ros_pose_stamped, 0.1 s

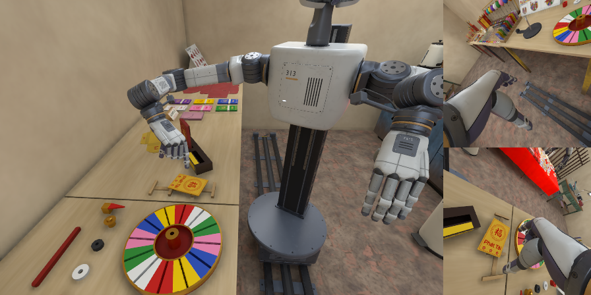R 514 -272 125, 17 -6 -98, -11 99 -8, 63, tips 15 -6 124, 15 100 125, 6 43 74, -10 40 66, -22 39 60. L 430 259 192, 0 -1 -100, -100 0 0, 96, tips 15 12 123, 21 -104 125, 4 -106 125, -12 -107 121, -28 -103 103. Base. Camera 869 191 525, -68 -50 -54, -58 82 -4
right_pose: {position: {x: 0.5140, y: -0.2716, z: 0.1254}, orientation: {x: -0.060, y: 0.994, z: -0.036, w: 0.082}}
right_gripper: {position: 0.0627}
right_thumb: {thumb_x: 0.0151, thumb_y: -0.0062, thumb_z: 0.1245}
right_index: {index_x: 0.0150, index_y: 0.0997, index_z: 0.1254}
right_middle: {middle_x: 0.0062, middle_y: 0.0433, middle_z: 0.0744}
right_ring: {ring_x: -0.0096, ring_y: 0.0400, ring_z: 0.0663}
right_little: {little_x: -0.0215, little_y: 0.0389, little_z: 0.0597}
left_pose: {position: {x: 0.4297, y: 0.2589, z: 0.1917}, orientation: {x: 0.707, y: -0.708, z: 0.003, w: 0.002}}
left_gripper: {position: 0.0960}
left_thumb: {thumb_x: 0.0149, thumb_y: 0.0124, thumb_z: 0.1229}
left_index: {index_x: 0.0214, index_y: -0.1044, index_z: 0.1247}
left_middle: {middle_x: 0.0038, middle_y: -0.1060, middle_z: 0.1254}
left_ring: {ring_x: -0.0124, ring_y: -0.1071, ring_z: 0.1214}
left_little: {little_x: -0.0280, little_y: -0.1030, little_z: 0.1030}
base: {forward: 0.0000, left: 0.0000, turn_left: 0.000}

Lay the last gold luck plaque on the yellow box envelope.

right_pose: {position: {x: 0.5118, y: -0.2680, z: 0.1163}, orientation: {x: 0.027, y: 0.997, z: -0.038, w: 0.067}}
right_gripper: {position: 0.0625}
right_thumb: {thumb_x: 0.0153, thumb_y: -0.0063, thumb_z: 0.1244}
right_index: {index_x: 0.0151, index_y: 0.0997, index_z: 0.1254}
right_middle: {middle_x: 0.0062, middle_y: 0.0434, middle_z: 0.0740}
right_ring: {ring_x: -0.0097, ring_y: 0.0399, ring_z: 0.0666}
right_little: {little_x: -0.0213, little_y: 0.0389, little_z: 0.0598}
left_pose: {position: {x: 0.4296, y: 0.2588, z: 0.1917}, orientation: {x: 0.707, y: -0.707, z: 0.002, w: 0.002}}
left_thumb: {thumb_x: 0.0150, thumb_y: 0.0124, thumb_z: 0.1231}
left_index: {index_x: 0.0215, index_y: -0.1062, index_z: 0.1244}
left_middle: {middle_x: 0.0039, middle_y: -0.1062, middle_z: 0.1254}
left_little: {little_x: -0.0277, little_y: -0.1055, little_z: 0.1018}
base: {forward: -0.0001, left: 0.0000, turn_left: 0.000}
